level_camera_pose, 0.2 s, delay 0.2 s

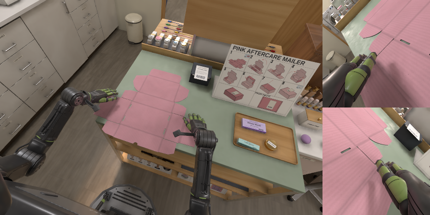R 187 724 325, 0 100 0, 12 0 99, 29, tips 55 104 74, 27 143 96, 5 153 102, -18 145 97, -40 121 88. L -270 726 474, 0 100 0, -51 0 -86, 30, tips 56 -104 74, 27 -143 96, 5 -153 102, -18 -145 98, -40 -121 88. Base. Camera 1580, 5 83 55, 100 -5 0
R547681331500600500512500599029t500500500i500500500m500500500r500500500l500500500 L433682368500600500449500414030t500500500i500500500m500500500r500500500l500500500 B500500500

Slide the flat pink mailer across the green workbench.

R547687331500600501513499599029l499502497 L433688368500600501449501414030m500500499l499498497
